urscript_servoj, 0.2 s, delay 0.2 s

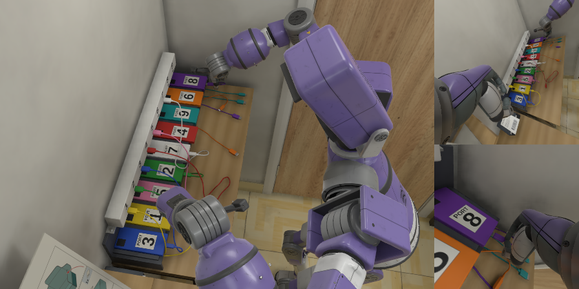R joints 103 69 -111 91 55 -79 123, 449 -492 914, 2 5 -100, 3 -100 -5, 0, tips 16 38 107, 19 52 109, 7 45 63, -10 43 56. L joints 138 74 -86 116 112 -79 2, 391 234 1264, 0 0 -100, -71 70 0, 5, tips 17 -32 106, 18 -62 108, 6 -43 74, -10 -41 66. Torso joints 491. Base. Camera 256 595 2078, 10 -57 -82, -98 -17 0
servoj([1.7962, 1.1979, -1.9447, 1.5900, 0.9582, -1.3814, 2.1421]) # right
rq_move(255) # right
set_thumb([0.016, 0.038, 0.107]) # right
set_index([0.019, 0.052, 0.109]) # right
set_middle([0.007, 0.045, 0.063]) # right
set_ring([-0.010, 0.043, 0.056]) # right
servoj([2.4156, 1.2984, -1.4961, 2.0163, 1.9629, -1.3827, 0.0392]) # left
rq_move(242) # left
set_thumb([0.017, -0.032, 0.106]) # left
set_index([0.018, -0.062, 0.108]) # left
set_middle([0.006, -0.043, 0.074]) # left
set_ring([-0.010, -0.041, 0.066]) # left
set_torso([0.491])
set_base([0.000, 0.000, 0.0000])

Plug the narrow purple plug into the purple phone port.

servoj([1.7895, 1.1631, -1.9360, 1.5399, 0.9710, -1.3721, 2.1261]) # right
set_thumb([0.019, 0.052, 0.098]) # right
set_index([0.022, 0.039, 0.099]) # right
set_ring([-0.010, 0.043, 0.055]) # right
servoj([2.4128, 1.2947, -1.4981, 2.0104, 1.9615, -1.3809, 0.0361]) # left
set_thumb([0.018, -0.032, 0.107]) # left
set_index([0.017, -0.061, 0.107]) # left
